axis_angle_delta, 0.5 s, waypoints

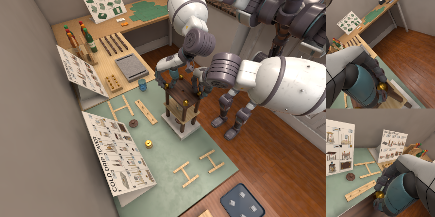R 762 -105 329, 0 0 -100, 53 -85 0, 18, tips 22 38 153, 34 77 155, 9 78 154. L 675 29 330, 0 1 -100, 31 95 1, 17, tips 20 -39 153, 34 -76 154, 8 -77 154. Base. Camera 1063 317 861, -31 -49 -82, -81 58 -4

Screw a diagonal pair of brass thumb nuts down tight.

right position: -0.1 -0.1 0.1; rotation: 0.01 0.00 1.00 45.8; gripper: 3.4; thumb: 0.0 -0.8 0.0; index: -0.1 0.9 0.0; middle: 0.0 0.9 0.0
left position: -0.2 0.0 0.1; rotation: -0.01 -0.01 1.00 45.5; gripper: 3.2; thumb: 0.1 0.8 0.0; index: -0.1 -0.9 0.0; middle: 0.0 -0.8 0.0
base: 0.0 0.0 0.0
